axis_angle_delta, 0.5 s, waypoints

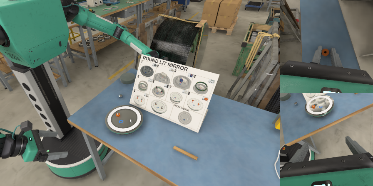R 491 -347 132, 33 68 -65, 90 -43 1, 110. L 700 361 16, 65 -28 -71, -40 -92 0, 26. Base. Camera 949 -536 686, -35 69 -63, 90 44 -2

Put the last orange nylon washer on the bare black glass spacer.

right position: 0.0 0.0 0.0
left position: 0.1 0.1 0.5; rotation: 0.94 0.03 0.35 0.4; gripper: 0.0
base: 0.0 0.0 0.0
